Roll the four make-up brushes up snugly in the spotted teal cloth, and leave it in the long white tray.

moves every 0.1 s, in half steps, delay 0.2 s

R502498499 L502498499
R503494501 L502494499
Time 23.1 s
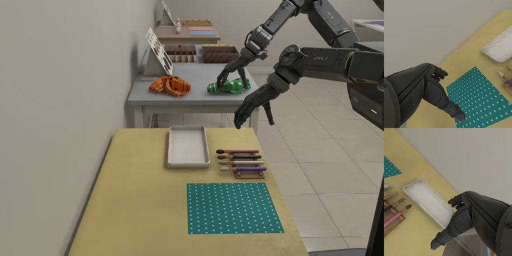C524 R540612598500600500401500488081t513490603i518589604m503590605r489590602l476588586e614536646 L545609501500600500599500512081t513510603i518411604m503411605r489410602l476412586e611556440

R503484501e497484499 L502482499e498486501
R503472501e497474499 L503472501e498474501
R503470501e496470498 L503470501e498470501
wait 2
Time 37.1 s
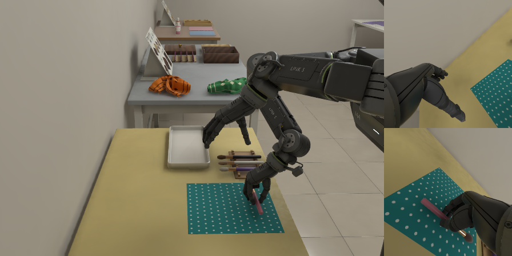C524 R549666488500600500400500497009t513528605i520548606m505549606r492535549l482534545e558586555 L523605460500600500600500503081t513510603i518411604m503411605r489410602l476412586e583552395

hold
hold
hold
hold
hold
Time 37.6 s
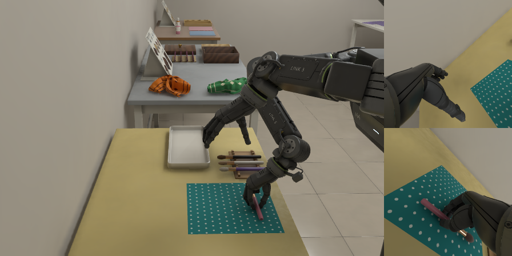C524 R549669488500600500400500497008t513528605i520548606m505549606r492535549l482534545e558589554 L523604460500600500600500503081t513510603i518411604m503411605r489410602l476412586e583552395

R501500504m499496498
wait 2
Rt500508498m500497499
R501498502
hold
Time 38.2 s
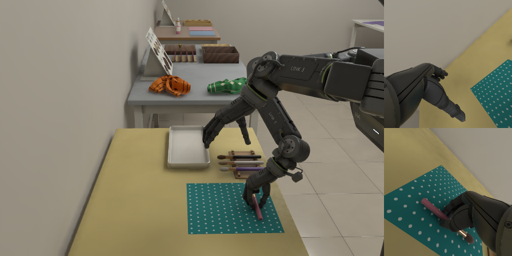C524 R549669488500600500400500497008t513528605i520548606m505549605r492535549l482534545e558589554 L523604460500600500600500503081t513510603i518411604m503411605r489410602l476412586e583552395

hold
Rt500506498i500497499m500499499
Rt500498499i500505500m500506500r500500502l501500501
R501496502t500489500i501513500m500514500r500499504l500499503
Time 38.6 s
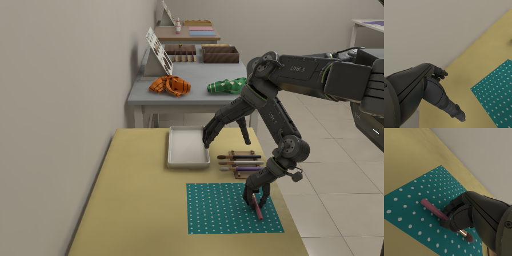C524 R549669488500600500400500497009t513528605i520548606m505549605r492535549l482534545e558589554 L523604460500600500600500503081t513510603i518411604m503411605r489410602l476412586e583552395

Rt500486500i501514500m500515500r500499503
Rt500488500i500513500
Rr500500502l500500501
R503500501l501500501
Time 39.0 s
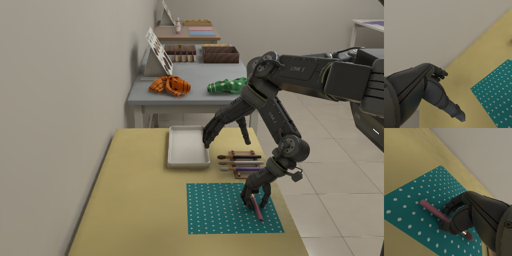C524 R549668488500600500400500497028t513520605i521559606m505561605r492534553l482533547e558588554 L523604460500600500600500503081t513510603i518411604m503411605r489410602l476412586e583552395

Rl501500501
Rr500500501l501500501
Rr500500501l500500501
R501494502l500500501
R501486502
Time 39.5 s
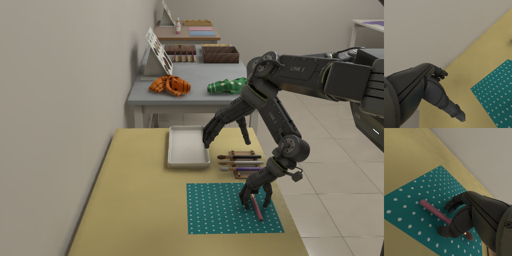C524 R549669488500600500400500497040t512513604i520566606m505565605r492534555l482533549e558588554 L523604460500600500600500503081t513510603i518411604m503411605r489410602l476412586e583552395

R502466503
R502440506e496440505
R503424522500496500500e499406510
R502422547500490500500e506384532
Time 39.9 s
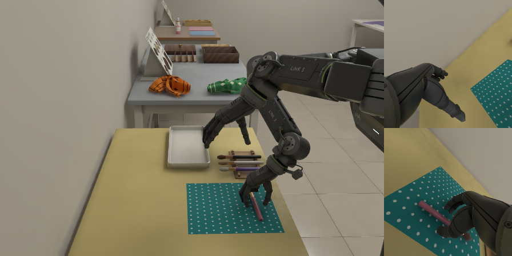C524 R549666488500600500400500497040t512513604i520566606m505565605r492534555l482533550e558587555 L523605460500600500600500503081t513510603i518411604m503411605r489410602l476412586e583552395

R502438558500480500500e513398553
R502460554500468500500e517434567
R502478551502458499500e521466577
R502490554502452499500e527484597
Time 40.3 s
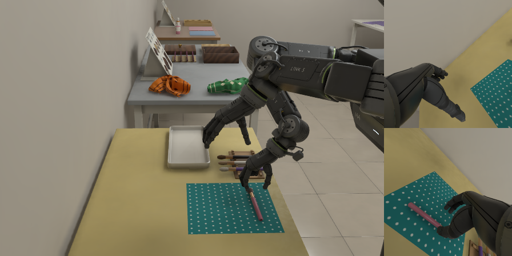C524 R549654495500600500401500489040t512513604i520566606m505565605r492534555l482533550e559570561 L523604460500600500600500503081t513510603i518411604m503411605r489410602l476412586e583552395

R502496565502448499500e538502618
R501496575500448500500e552514635
R501498583500448500500e565524641
R501496585498448501500e578524638
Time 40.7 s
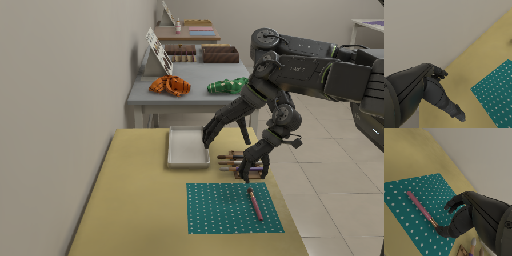C524 R549653503500600500406500466040t512513604i520566606m505565605r492534555l482533550e562569572 L523605460500600500600500503081t513510603i518411604m503411605r489410602l476412586e583552395

R499496587498448501500e586518628
R501496585500446500500e587516608
R501498585500446500500e585502595
R501498585500446500500e578496573
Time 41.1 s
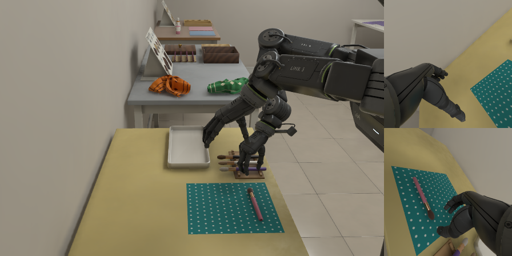C524 R548653518500600500421500439040t512513604i520566606m505565605r492534555l482533550e576572598 L523604461500600500600500503081t513510603i518411604m503411605r489410602l476412586e583552395

R501498585500448500500e569478558
R500496584500448500500e559472543
R497494583500448500500e551472534
R497496583499448503500e554496536
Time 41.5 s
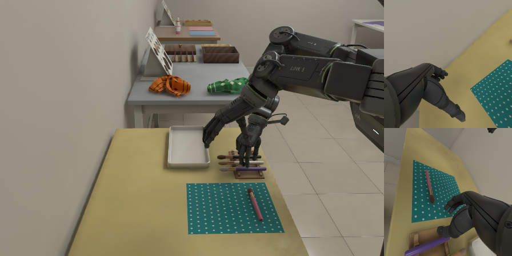C524 R549653529501600501439501421040t512513604i520566606m505565605r492534555l482533550e586572607 L523604461500600500600500503081t513510603i518411604m503411605r489410602l476412586e583552395

R496494581498448501500e556530538
R498496582498448501500e559552540
R501494578500446500500e550556532
R505496573498444501500
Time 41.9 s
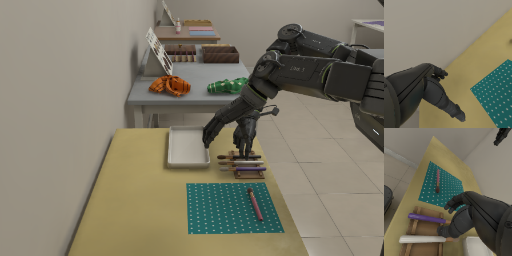C524 R548653544500600501465501406040t512513604i520566606m505565605r492534555l482533550e597573614 L523604461500600500600500503081t513510603i518411604m503411605r489410602l476412586e583552395

R505498566498446501500
R502502558498452501500
R501518549500462500500
R501540542
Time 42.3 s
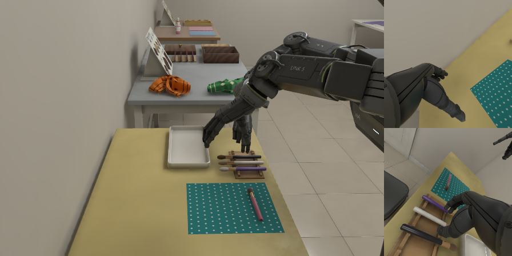C524 R548652554499600500490500401040t512513604i520566606m505565605r492534555l482533550e602578617 L523604461500600500600500503081t513510603i518411604m503411605r489410602l476412586e583552395

R502550532502488499500
hold
hold
hold
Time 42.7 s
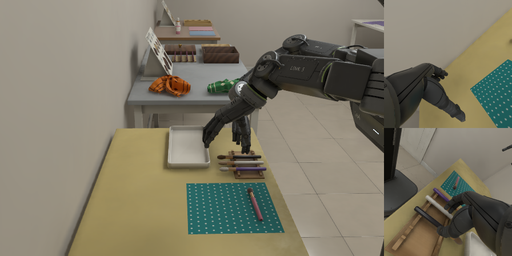C524 R548658560500600500503500400040t512513604i520566606m505565605r492534555l482533550e602581617 L523604461500600500600500503081t513510603i518411604m503411605r489410602l476412586e583552395

hold
R502500499
hold
R502508499t500505500i500494499m500495500
R502522496
R504534495t500505500i500494500m500495500
